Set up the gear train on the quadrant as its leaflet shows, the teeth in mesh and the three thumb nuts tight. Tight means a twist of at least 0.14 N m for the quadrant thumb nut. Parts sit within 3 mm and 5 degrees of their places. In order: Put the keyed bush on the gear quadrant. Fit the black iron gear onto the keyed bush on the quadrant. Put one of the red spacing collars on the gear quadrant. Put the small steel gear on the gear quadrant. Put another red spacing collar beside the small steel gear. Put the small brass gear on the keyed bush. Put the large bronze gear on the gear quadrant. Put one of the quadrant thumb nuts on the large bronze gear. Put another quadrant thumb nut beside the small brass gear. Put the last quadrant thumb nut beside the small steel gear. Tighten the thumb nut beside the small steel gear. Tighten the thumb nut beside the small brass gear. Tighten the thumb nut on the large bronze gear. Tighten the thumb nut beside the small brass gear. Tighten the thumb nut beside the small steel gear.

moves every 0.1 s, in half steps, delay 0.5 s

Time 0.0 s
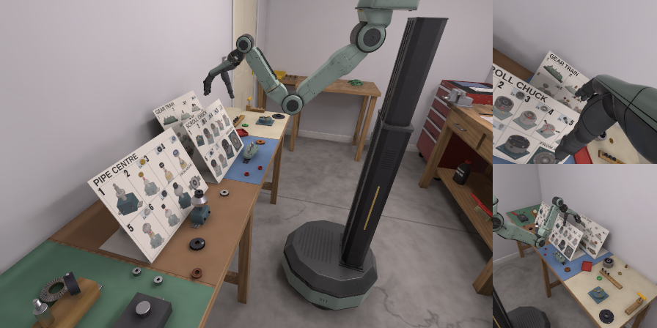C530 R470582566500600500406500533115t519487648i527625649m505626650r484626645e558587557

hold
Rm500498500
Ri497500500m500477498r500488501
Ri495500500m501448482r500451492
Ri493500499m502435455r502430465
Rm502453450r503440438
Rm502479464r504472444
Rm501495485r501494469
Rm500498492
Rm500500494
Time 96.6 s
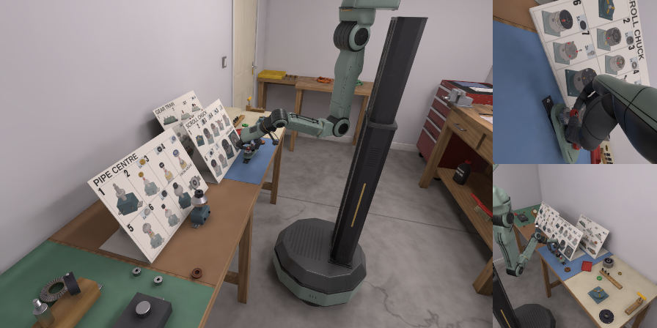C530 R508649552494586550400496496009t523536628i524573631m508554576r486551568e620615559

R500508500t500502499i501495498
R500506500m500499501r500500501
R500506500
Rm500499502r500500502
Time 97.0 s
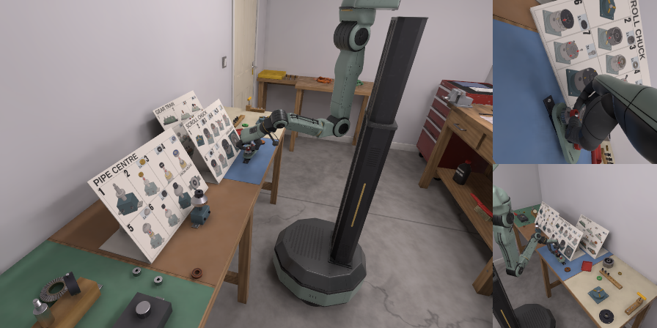C530 R508650552494586550400496496009t522536629i524573631m508554576r486551568e620615560

hold
hold
Rt500501499i500498499
Rt500501500i500499500m500500499r500500499
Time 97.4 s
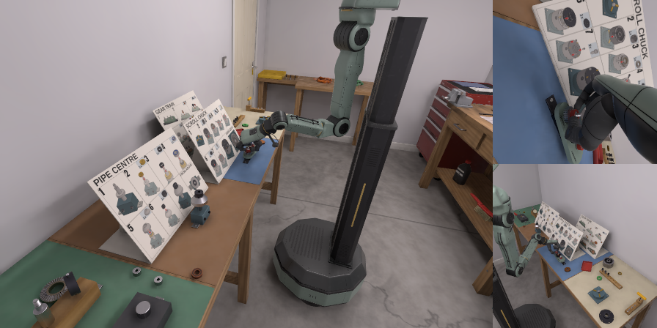C530 R508652552494586550400496496008t522536629i524573631m508554577r486551568e620615560

Rt500499500i500501500
hold
Rt500498500i500501500
Rt500498500i500501500
Rt500494500i499506499m500500501r500500501
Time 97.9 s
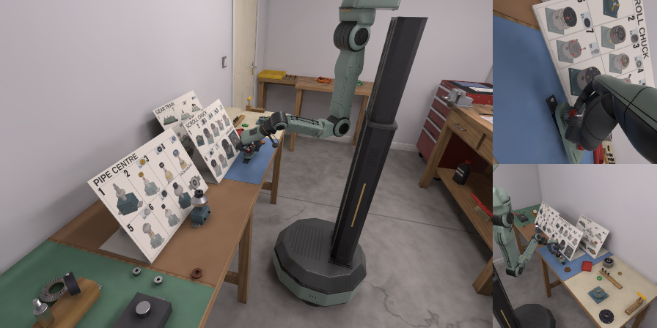C530 R508652552494586550400496496008t522536629i524573631m508553578r486551570e620615560

Rt500492500i499510499m500499506r500498505
Rt500490500i499512499m500499508r500499506
Rm500499508r500499507
Rt500497500i499504500m500500506r500499506
Rm500501504
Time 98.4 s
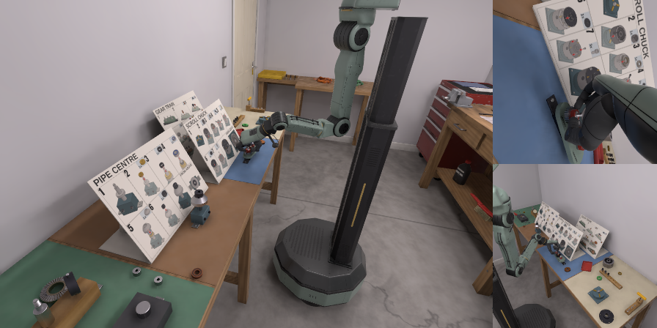C530 R508652552494586550400496496012t522534629i524575631m508553577r486551569e620615560

Rt500501500
Rr500500501
Rm500500501
R500498500
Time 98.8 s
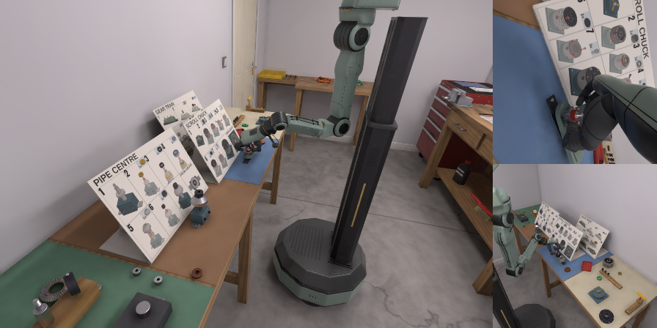C530 R508652552494586550400496496028t522523629i523588630m508552586r486550576e620615560

R500490500
R500476500
R499452507
R499422520501502498500
R499408546501506498500
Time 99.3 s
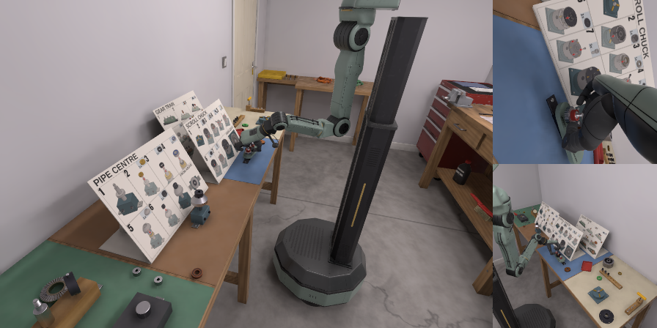C530 R508652552494586550400496496027t522524629i522588630m508553589r486549579e620615560

R495414573501510498500
R490428598501512498500
R487444611501514498500
R483456615503514500500
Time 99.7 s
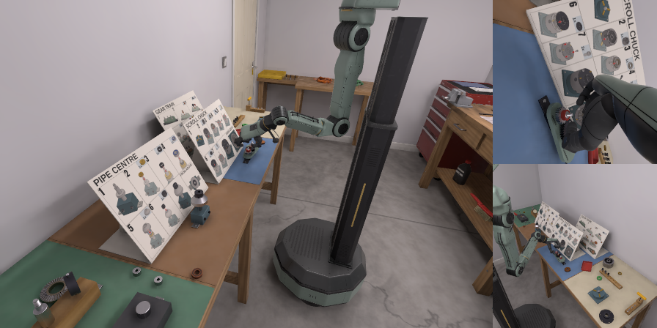C530 R508641554494586551400496496027t522524629i522588630m508553590r486549579e618615559

R479464617504514501500
R475470619503514500500
R471476621503514500500
R468480621506514499500
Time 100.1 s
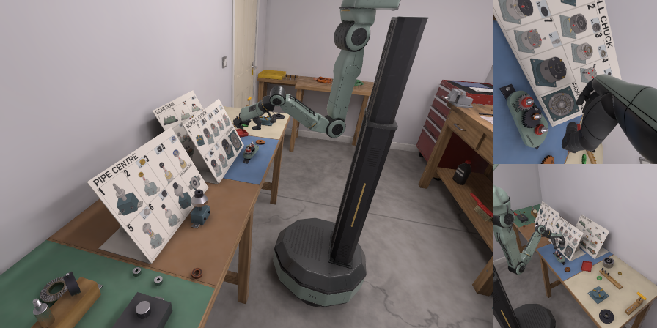C530 R506626571498586551400496503027t522524629i522588630m508553590r486549579e614615557

R467484620506512499500
R464486620503512500500
R463490622502514501500
R460492622504514501500
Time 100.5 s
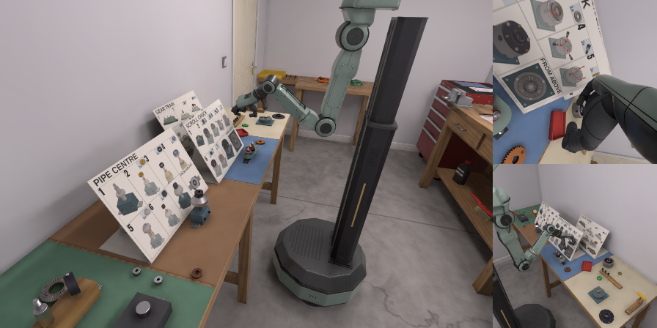C530 R501618601505586551401497515027t522524629i522588630m508553590r486549579e600614559

R458494618504512501500
R456496617503510500500
R456500617503510500500
R454502617503512503500
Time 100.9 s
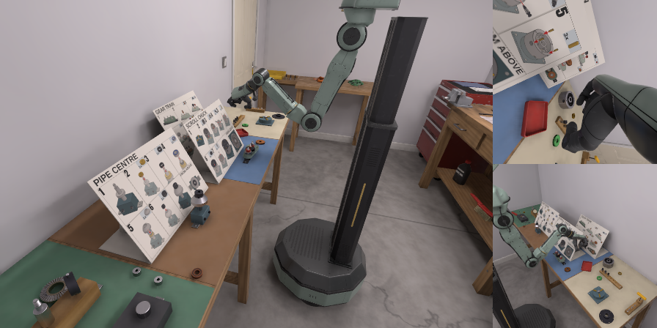C530 R494615628511585551403497524027t522524629i522588630m508553590r486549579e585611568

R453504614503510503500
R454506607502508501500
R454508597502508501500
R458508590503508503500
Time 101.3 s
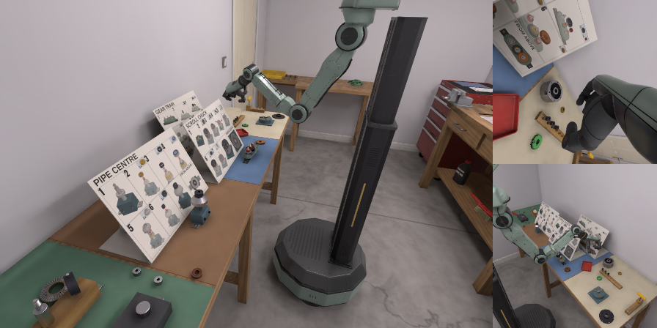C530 R486614651516584552405498532027t522524629i522588630m508553590r486549579e575606578

R461510579503506503500
R464512569503506503500
R466514560503506503500
R471518551502504501500
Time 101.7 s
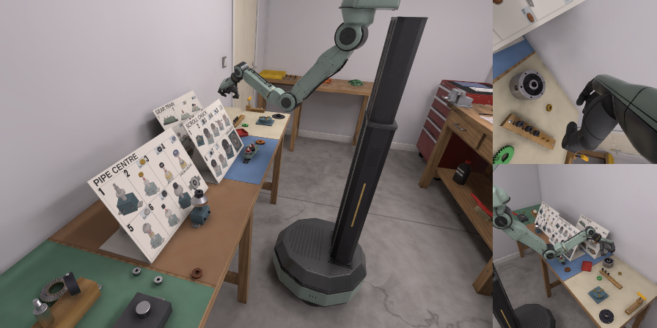C530 R475615678521584550409498541027t522524629i522588630m508553590r486549579e559592594

R478518536
R488518518
R495512506
R497506500502500501500
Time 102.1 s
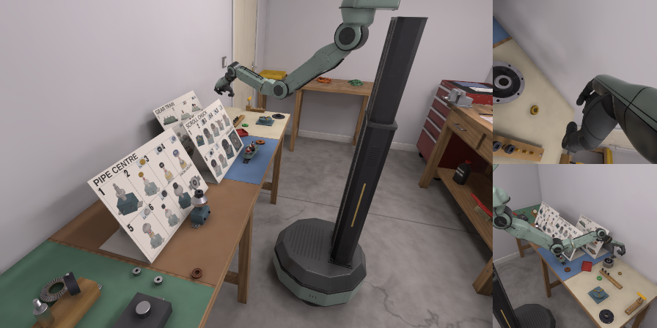C530 R467618694524583550411498546027t522524629i522588630m508553590r486549579e551579604

hold
hold
R498500499
hold
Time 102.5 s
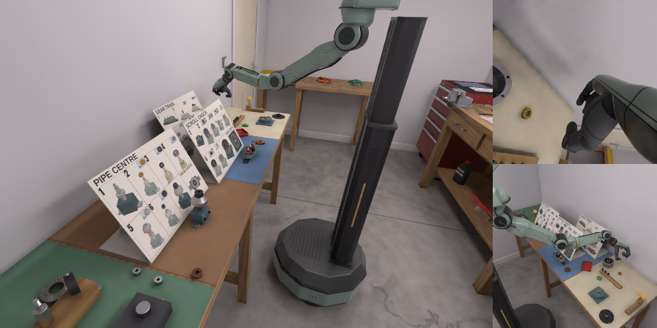C530 R464621700524583550412498547027t522524629i522588630m508553590r486549579e547572608

hold
R500508500e501510498
R500522500e501524498
R500536500e501538498
R500546500e501544498
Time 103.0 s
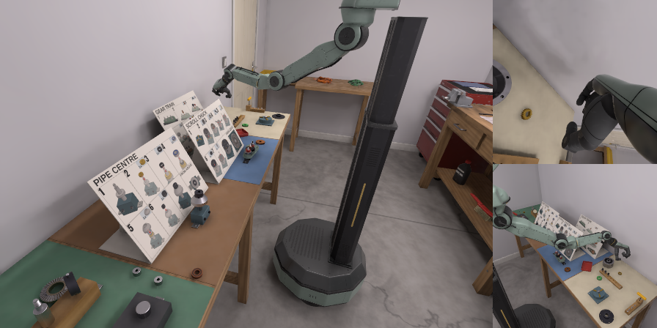C530 R464621700524583550412497547027t522524629i522588630m508553590r486549579e547572608

R500556500e500544500
R500550500e500542500
R500542500e500542500
R500542500e500542500
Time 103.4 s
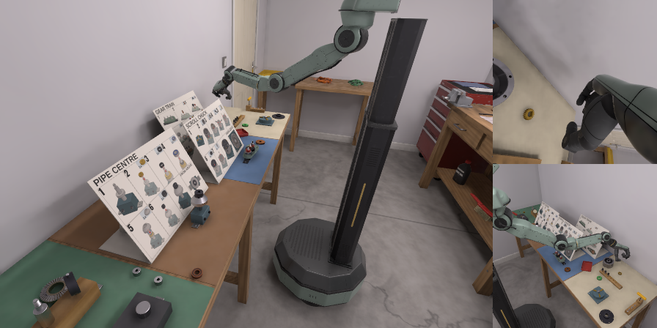C530 R464626700524583550412497547027t522524629i522588630m508553590r486549579e547577608

R500542500e500542500
R500540500e501544498
R498540499e501544498
R501540498e501544498
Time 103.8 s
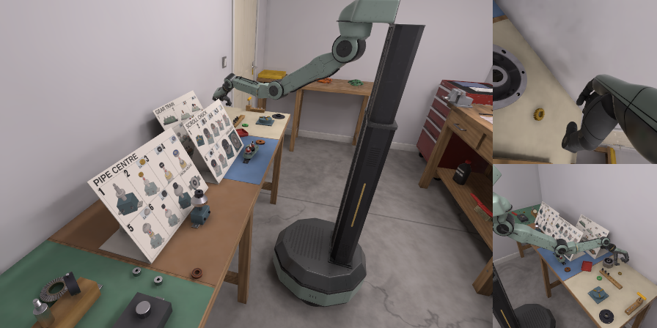C530 R464637700524583550412497547027t522524629i522588630m508553590r486549579e547586608

R500532500e501542498
R500518500e500530500
hold
hold
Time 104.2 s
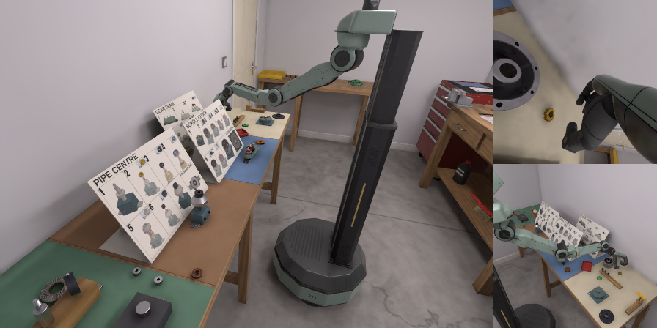C530 R464647700524583550412497547027t522524629i522588630m508553590r486549579e547596608

hold
hold
hold
R502516501
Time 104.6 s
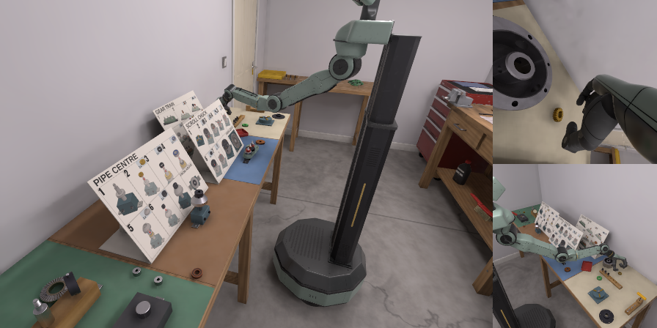C530 R464651700524583550412497547027t522524629i522588630m508553590r486549579e547603608

R503526503
R503520503
R500510500
R500504500
hold
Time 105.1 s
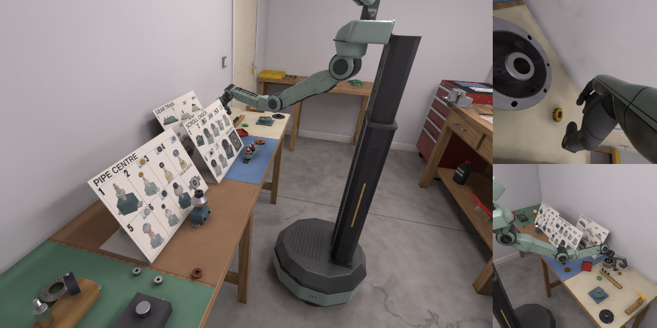C530 R464651700524583550412497547027t522524629i522588630m508553590r486549579e547602608

R500500500
hold
hold
R498506499
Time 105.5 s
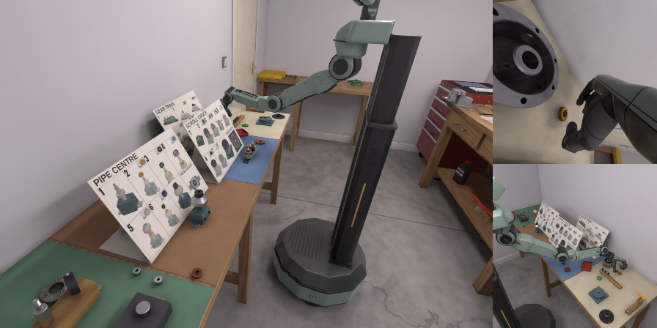C530 R464655700524583550412497547027t522524629i522588630m508553590r486549579e547602608

R500514497
R500522497
R501526498
R500522500499500502500
R500518500
R500510500
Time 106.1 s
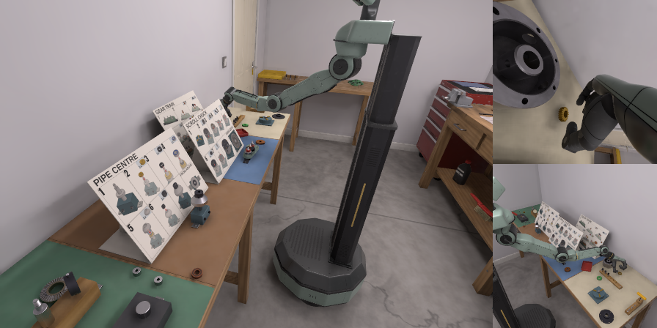C530 R464656700524583550412497547027t522524629i522588630m508553590r486549579e547602608

R501506498
hold
hold
hold
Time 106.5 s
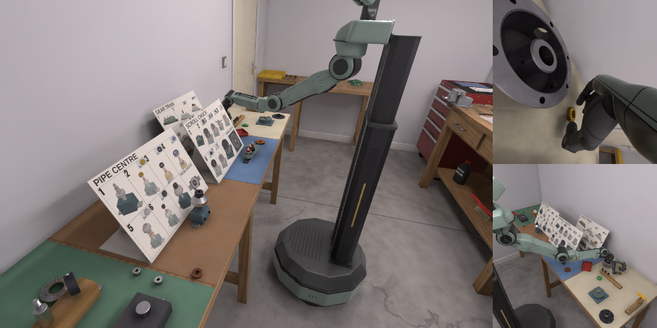C530 R464661700524583550412497547027t522524629i522588630m508553590r486549579e547602608

Rt500504500i500497500
Rt500505500i500495500
hold
Rt500503500i500495500
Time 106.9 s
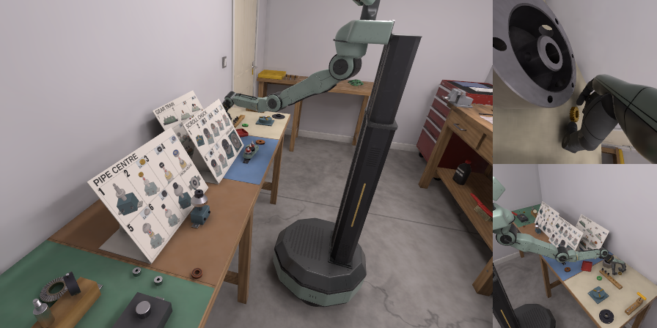C530 R464663699524584550412497547027t522524629i522588630m508553590r486549579e547602608

Rt500502500i500495500
Rt500502500i500495500
Rt500502500i500495500
Rt500503500i500495500
Rt501500500i500499500
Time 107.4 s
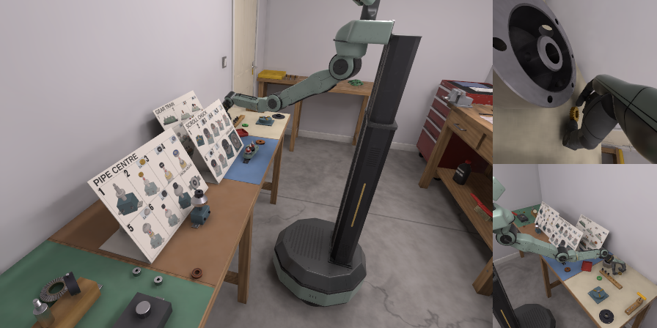C530 R464663699524584550412497547021t522528629i523583630m508553590r486549579e547602608

Rt501501499i501498499m500500499
Rt501504498i501495497m500500496r500500496
Rt500507498i501493497
Rm500500496
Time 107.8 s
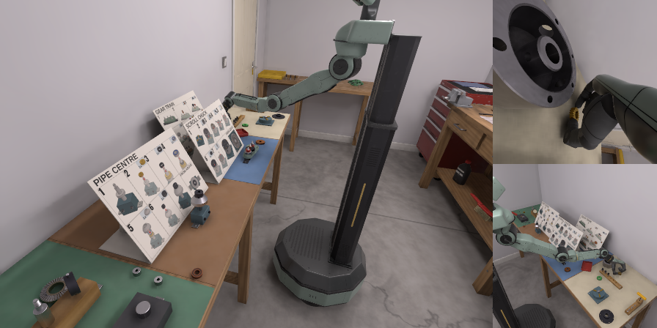C530 R464663699523584550412497547015t522531629i523578631m508553590r486549579e547602608

Rm500500496r500500497
Rt500504498i501495498m500500496r500500497
Rt500503498m500500496r500501497
Rm500500496r500501497
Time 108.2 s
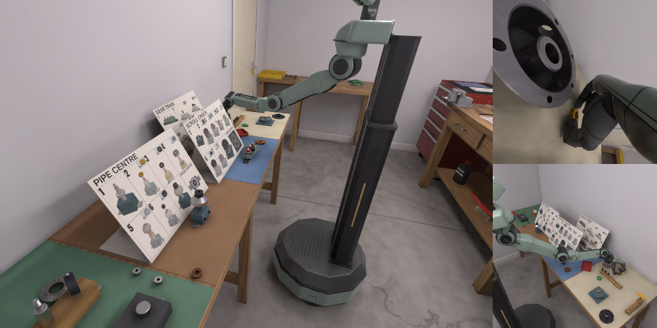C530 R464663699523584550412497547015t523531629i524578631m508553588r486549579e547602608

R499498502r500501497
R499492502m500501498r500501498e498488499
R500480500e498476499
R500468500e498466499
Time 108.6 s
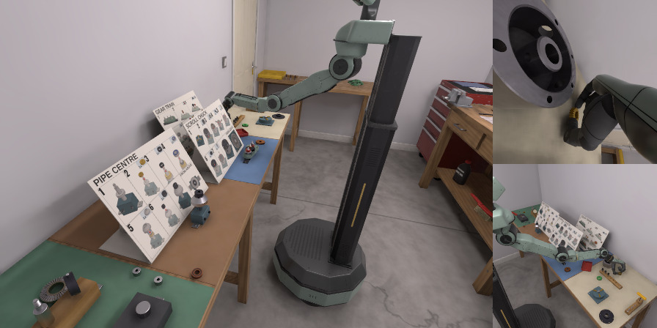C530 R464662699524584550412497547014t523532629i523578631m508553582r486549573e547602608

R501460498e500464500
R501452498e501464498
R500450500e501462498
R500456500e498460499
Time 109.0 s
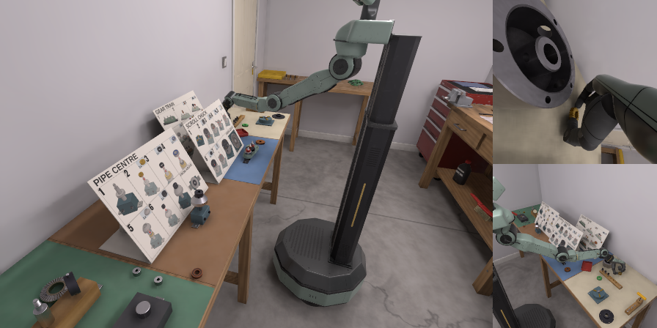C530 R464661700524584550412497547015t523532629i523578631m508553579r486550570e547599609

R500456500e498458499
R500456500e498458499
R500460500e498458499
R500462500e498458499
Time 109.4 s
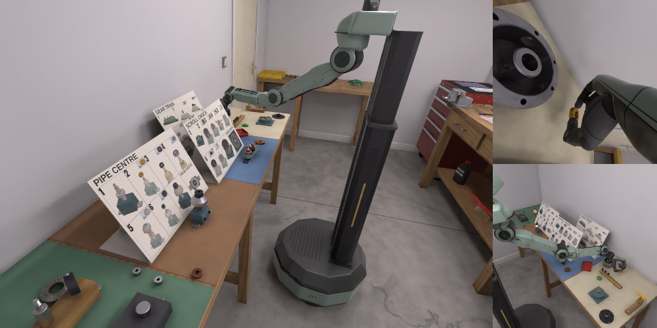C530 R464652699523584550412497547015t523532629i523578631m508554578r486551570e547591608

R500458500e498460499
R500460500e498460499
R500460500t499502499e498460499
R500462500e498460499
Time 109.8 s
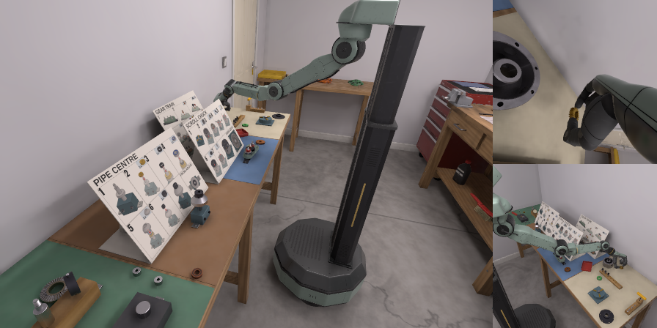C530 R464642700523584550412497547015t523532629i523578631m508554578r486551570e547582608

R500460500e498460499
R500460500e498460499
R500460500e498462499
R501464498e498462499
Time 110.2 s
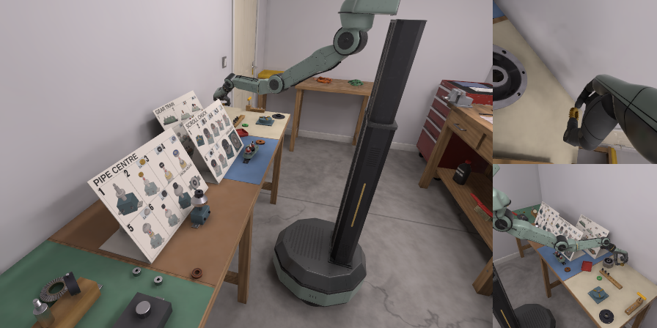C530 R464634700524584550412497547015t523532629i523578631m508554578r486551570e547575608

R501460498e500460497
R500456500e498458499
R500458500e498458499
R500466500e498458499
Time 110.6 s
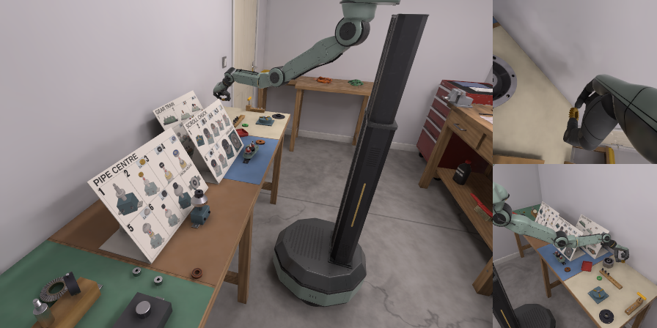C530 R464624700524584550412497547015t523532629i523578631m508554578r486551570e547564608

R500472500e497458500
R500482500e497470500
R500492500
hold
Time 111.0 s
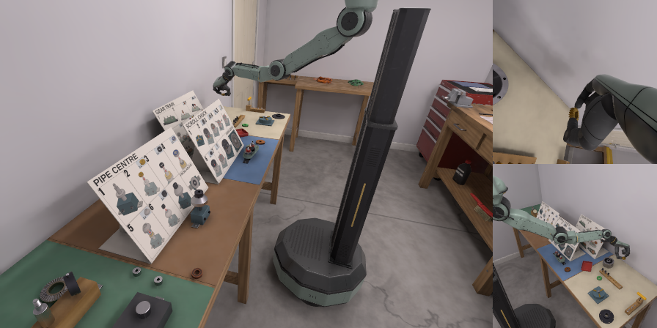C530 R464615700523584550412497547015t523532629i523578631m508554578r486551570e547555608

hold
hold
hold
R503500490t498502498
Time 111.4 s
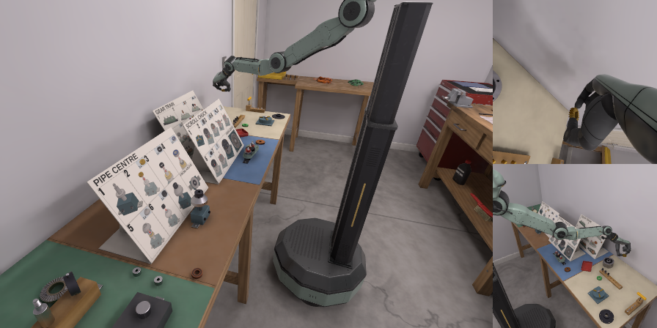C530 R464610700523584550412497547015t523532629i523578631m508554578r486551570e547549609

R506502477
R513504459500498500500
R517504444500496500500
R522504435501492498500t499503499i501494498
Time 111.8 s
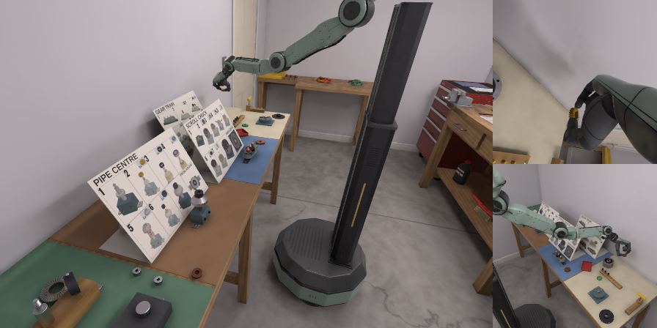C530 R464610700524584550412497547015t523532629i523578631m508554578r486551570e547549609

R525504428501488498500t499504498i501493497m500500499r500500499
R528508425500484500500t499505498i501492497m500500498r500501498
R529510417500480500500t500506497
R533510408500474497500t500507497i502491496
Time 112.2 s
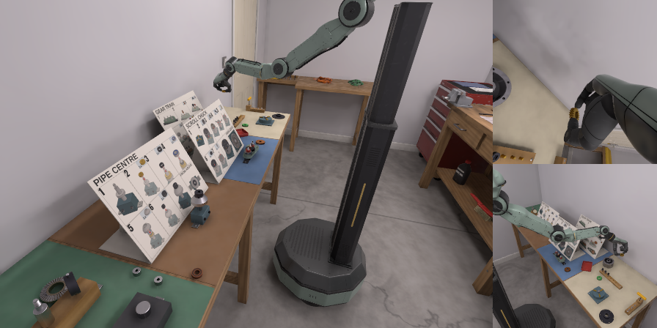C530 R467611691522584550411497545015t522532629i523578631m508554578r486551570e552559602

R535512400500468497500r500500499
R537512398498462499500
R538512399498456499500
R537512401498454499500
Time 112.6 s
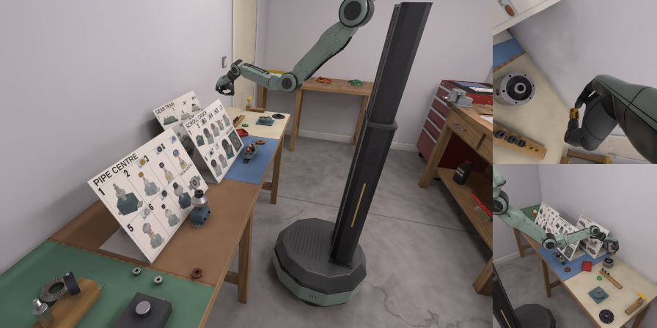C530 R472612674515583553406496534015t521532629i523578631m508554577r486551568e564574590

R536514405498454499500
R535514410498454499500
R532514413498452499500
R533514416498450499500
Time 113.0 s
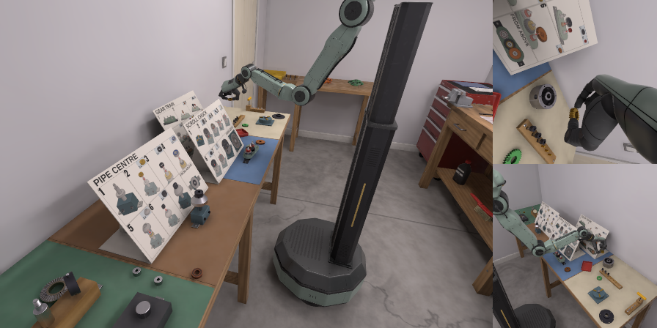C530 R480615652500583556400497505015t521532629i524578631m508554576r486551567e581585578

R532514420498450499500
R530514422498450499500
R529516423498448499500
R528516425497446500500
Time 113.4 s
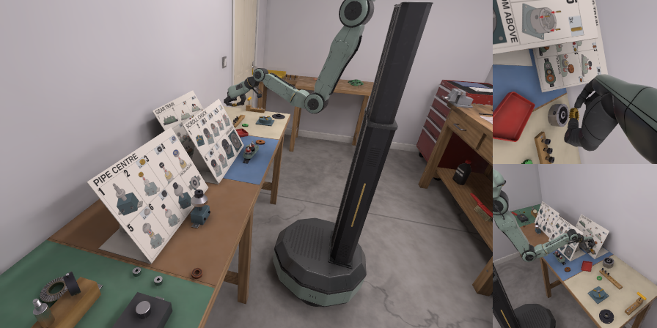C530 R486617634483583553403497474015t521532629i524578631m508554576r486551567e592590571

R528516425497446500500
R528516427498446499500
R527518429498446499500
R526520431497444497500
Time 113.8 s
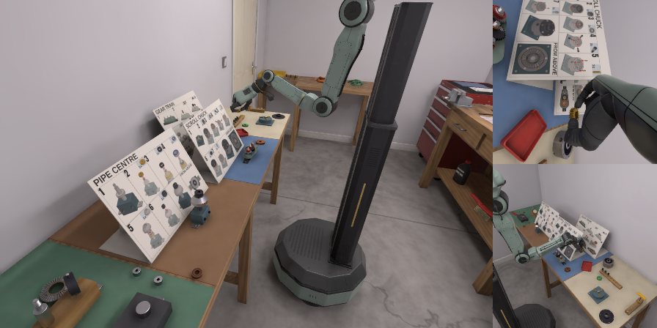C530 R492620615465583544420498440015t521532629i524578631m508554576r486551567e602592565

R524522432497444497500
R522522432498444499500
R522524432500444497500
R523524434500444497500
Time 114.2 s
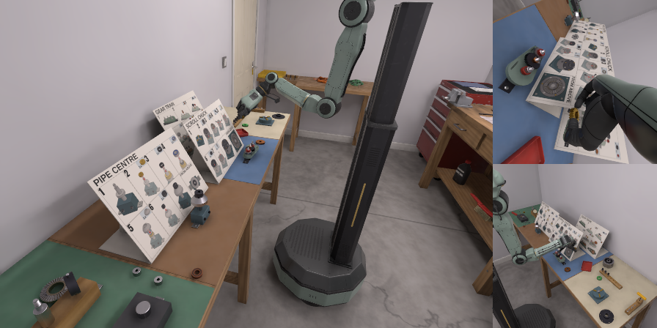C530 R499624595449583523455498410015t521532629i524578631m508554576r486551567e606592563

R521528437498444499500
R519534438498444499500t501507497
R516540446498450499500
R511544458498460499500
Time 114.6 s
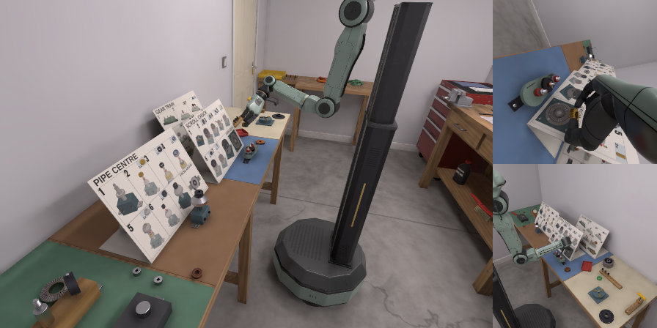C530 R504629579444583500496498400015t521532629i524578631m508554576r486551567e604592564

R509542474498474499500
R503534490
R501522498500498497500
R502512501
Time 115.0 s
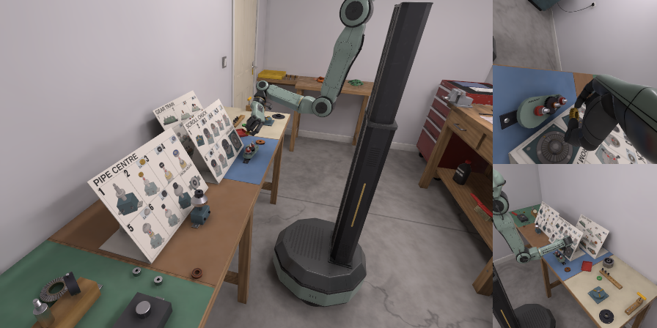C530 R509636565449583478536498407015t522532629i524578631m508554576r486551567e599592565

R500504500500500500500
R500500500
R500500500
hold
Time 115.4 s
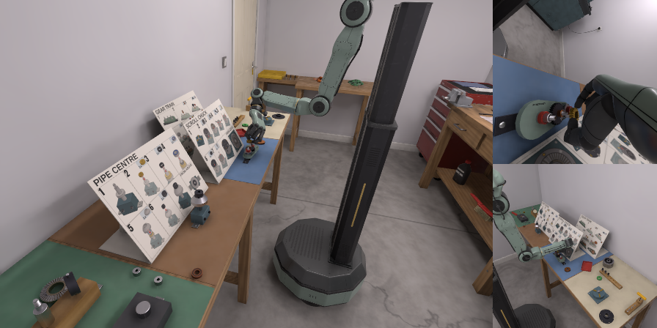C530 R510644561452583472547497412015t522532629i524578631m508554576r486551567e596591565

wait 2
R502500501501500498500
R504504501503504497500
R506506502503504497500
R504506501501502496500
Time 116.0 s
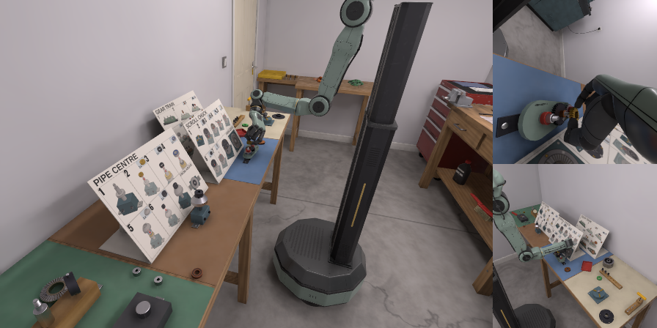C530 R510644561452583472547497412015t522532629i524578631m508554576r486551567e596591565

R502506501
R499508502
R499510502
R500510500
R503508500
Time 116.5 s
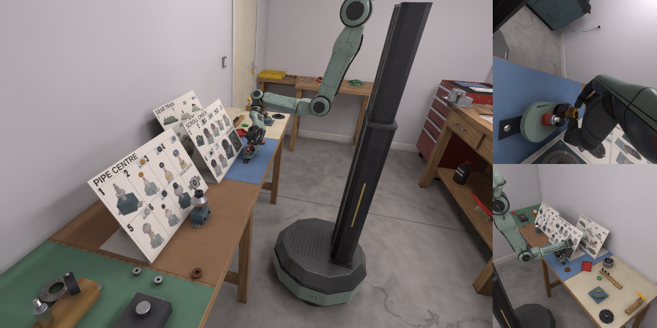C530 R511645561454585474545498411015t522532629i524578631m508554576r486551567e597591565

R501506498
R500504500
R499504502
R500506500
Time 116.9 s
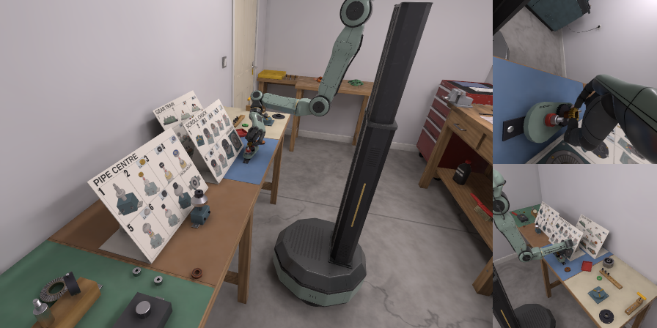C530 R511647562454585474545497411015t522532629i524578631m508554576r486551567e596591565

R500506500
R500506500
R500508500
R500508500
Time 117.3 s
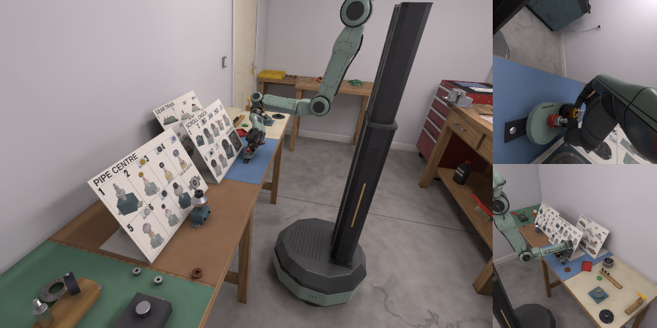C530 R511649561454585474545497411015t522532629i524578631m508554576r486551567e596591565

R500504500
R500502500
hold
hold
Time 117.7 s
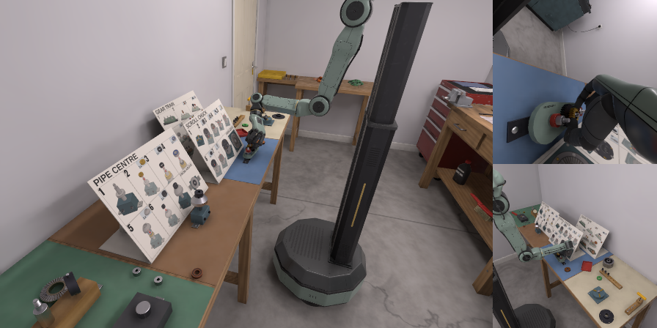C530 R511650562454585474545497411015t522532629i524578631m508554576r486551567e596591565

Rt501507497i501492497
Rt500503499i500496499
Rt499500500i500499500
Rt500499500i500501500
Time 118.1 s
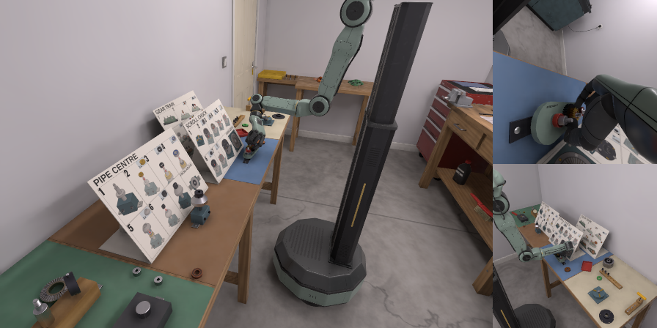C530 R511651562454585474545497411015t522532629i524578631m508554576r486551567e596591566

hold
Rt500498500i500502500
Rt500498500i500502500
Rt500494500i499506500m500500501r500499501
Rt500492501i499509499m500499506r500498506
